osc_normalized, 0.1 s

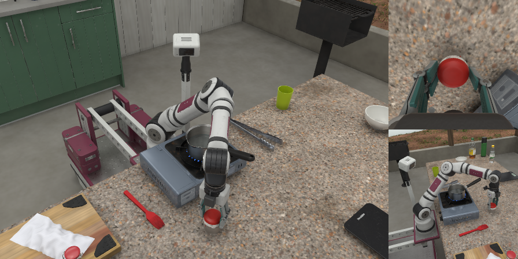R 900 -151 814, 1 0 -100, -89 -45 -1, 61. Camera 1395 -636 1719, -61 49 -62, 62 79 2

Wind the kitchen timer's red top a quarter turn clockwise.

[0.000, 0.001, 0.000, -0.003, -0.003, -0.114, 0.16]
